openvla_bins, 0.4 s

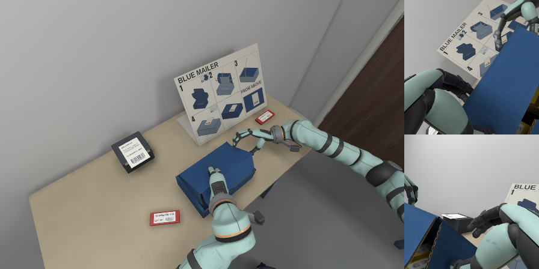R 140 52 675, -66 71 25, -75 -66 -11, 47, tips 12 10 104, 18 69 105, 4 69 105. L 41 150 580, -7 27 96, 22 94 -25, 52, tips 14 -6 105, 18 -72 105, 3 -69 105. Base. Camera 695, -1 -60 -80

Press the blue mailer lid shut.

145 113 124 128 128 128 154 128 128 128 128 128 128 128 128 128 123 126 139 112 130 126 111 129 124 128 128 131 128 128 130 128 128 128 128
